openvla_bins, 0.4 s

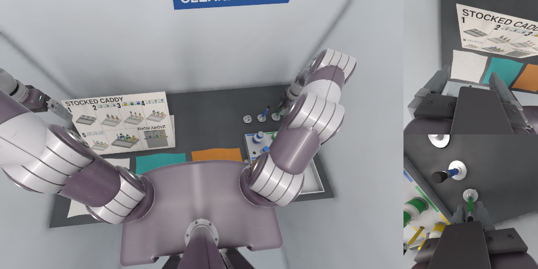R 414 -128 902, -1 41 91, 16 -90 41, 31. L -500 -54 585, 0 41 91, 100 -9 4, 94. Base. Head -6 66. Camera 855, 0 -41 -91

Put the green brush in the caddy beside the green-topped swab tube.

128 131 134 128 128 128 84 128 128 128 128 128 128 255 128 128 128 128 128
